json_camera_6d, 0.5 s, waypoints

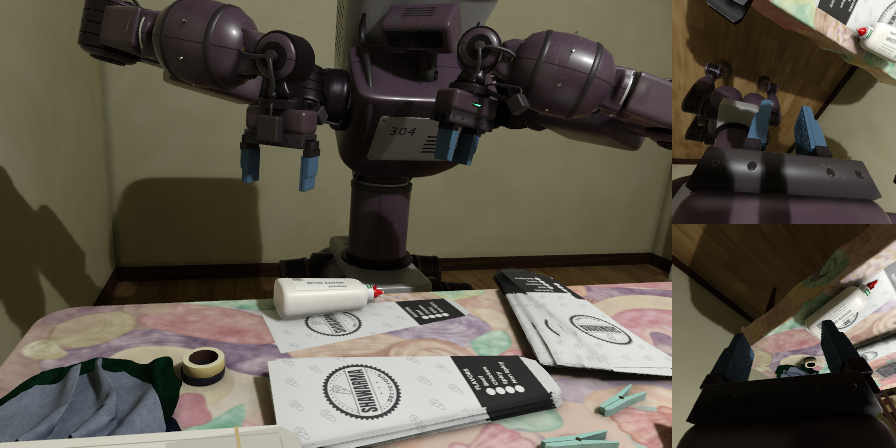R -88 -70 763, -8 96 25, 94 16 -30, 84. L 202 -118 859, -20 97 16, -88 -11 -47, 32. Camera 313, 5 -96 -27
{"right": {"position": [-0.088, -0.070, 0.763], "rotation": [0.332, -0.208, 0.920, 0.939, 0.161, -0.303], "gripper": 0.084}, "left": {"position": [0.202, -0.118, 0.859], "rotation": [0.432, 0.234, -0.871, -0.879, -0.109, -0.465], "gripper": 0.032}}

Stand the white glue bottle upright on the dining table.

{"right": {"position": [0.003, 0.001, 0.722], "rotation": [0.824, -0.032, 0.566, 0.552, 0.268, -0.789], "gripper": 0.084}, "left": {"position": [0.201, -0.117, 0.856], "rotation": [0.601, 0.228, -0.766, -0.734, -0.220, -0.642], "gripper": 0.032}}
